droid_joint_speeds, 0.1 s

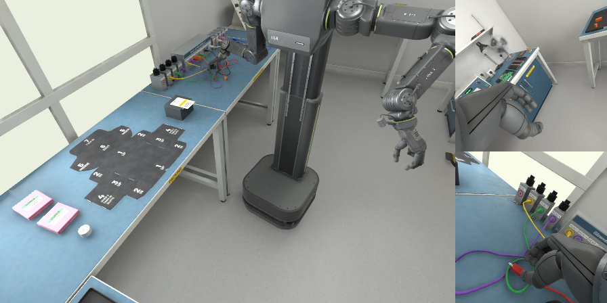R joints -22 3 107 76 55 -68 -49, -71 -593 842, 18 8 -98, 42 -91 0, 16, tips 13 26 104, 20 53 105, 5 55 105, -9 34 55, -18 33 50. L joints 58 99 -88 113 39 -63 112, 359 559 1032, 8 -2 -100, -29 -96 0, 26, tips 13 -20 104, 20 -59 106, 5 -59 105, -8 -34 56, -18 -33 50. Torso joints 881. Base. Camera 1175 504 1677, -57 -46 -68, -60 80 -4

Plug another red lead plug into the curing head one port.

[0.01, 0.06, -0.01, -0.29, 0.10, 0.11, -0.22, 0.74, 0.000, 0.000, 0.000, 0.000, 0.000, 0.000, 0.000, 0.000, 0.000, 0.000, 0.000, 0.000, 0.000, 0.000, 0.000, 0.00, 0.00, 0.00, 0.00, 0.00, 0.00, 0.00, 0.68, 0.000, 0.000, 0.000, 0.000, 0.000, 0.000, 0.000, 0.000, 0.000, 0.000, 0.000, 0.000, 0.000, 0.000, 0.000, 0.000, 0.000, 0.000, 0.00]
